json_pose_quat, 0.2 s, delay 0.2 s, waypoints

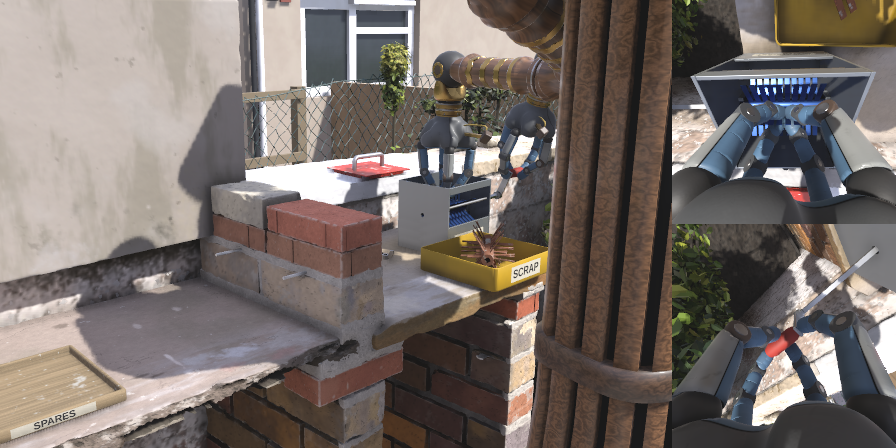R 640 -432 152, 29 6 -95, 93 23 30, 16, tips 0 -20 178, 39 -1 178, 0 16 179, -37 0 178. L 609 -181 130, 4 0 -100, -84 54 -3, 4, tips 0 15 178, 12 2 178, 1 -9 178, -9 2 178. Base. Camera -693 857 488, 84 -48 -25, -50 -87 -1
{"right": {"position": [0.640, -0.432, 0.152], "rotation": [0.100, 0.609, 0.778, 0.114], "gripper": 0.016, "thumb": [0.000, -0.020, 0.178], "index": [0.039, -0.001, 0.178], "middle": [0.000, 0.016, 0.179], "ring": [-0.037, 0.000, 0.178]}, "left": {"position": [0.609, -0.181, 0.130], "rotation": [0.016, -0.478, 0.878, -0.010], "gripper": 0.004, "thumb": [0.000, 0.015, 0.178], "index": [0.012, 0.002, 0.178], "middle": [0.001, -0.009, 0.178], "ring": [-0.009, 0.002, 0.178]}, "base": [0.000, 0.000, 0.000]}

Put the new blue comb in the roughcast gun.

{"right": {"position": [0.640, -0.433, 0.152], "rotation": [0.095, 0.610, 0.779, 0.111], "gripper": 0.002, "thumb": [0.001, -0.005, 0.169], "index": [0.014, 0.000, 0.166], "middle": [0.000, -0.011, 0.160], "ring": [-0.015, 0.001, 0.169]}, "left": {"position": [0.609, -0.180, 0.129], "gripper": 0.006, "thumb": [0.000, 0.016, 0.177], "index": [0.013, 0.003, 0.178], "middle": [0.001, -0.010, 0.178], "ring": [-0.010, 0.002, 0.178]}}
